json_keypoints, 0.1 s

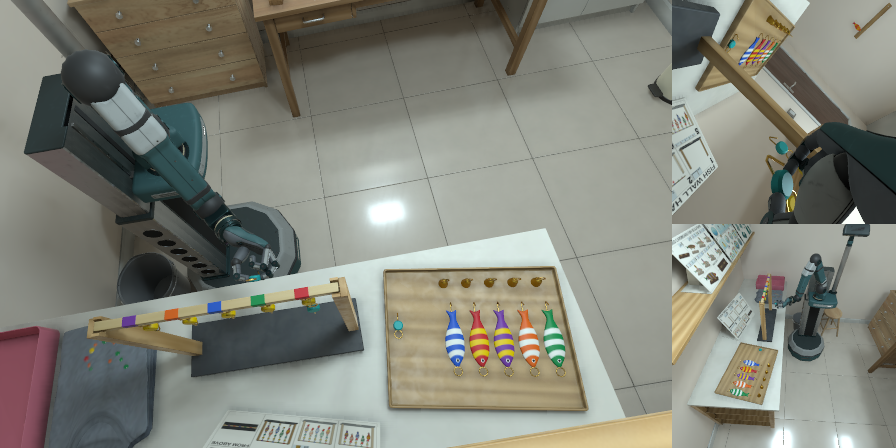R 331 -449 1096, -4 -100 3, 100 -4 1, 13, tips 18 27 107, 18 65 107, 6 45 64. Base. Camera 567 -701 1908, -4 41 -91, 99 -13 -10
{"arm": {"points": [335.3, -329.1, 1092.6, 314.1, -448.3, 1096.0, 347.1, -449.6, 1096.2], "thumb": [17.6, 26.9, 107.0], "index": [17.9, 65.3, 107.1], "middle": [6.2, 44.6, 63.5]}, "base": [0.0, 0.0, 0.000]}

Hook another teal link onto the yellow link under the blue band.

{"arm": {"points": [318.8, -342.3, 1098.2, 298.3, -459.2, 1118.4, 318.2, -461.0, 1118.2], "thumb": [17.6, 31.0, 105.7], "index": [18.6, 61.1, 105.5], "middle": [6.1, 45.3, 62.7]}}
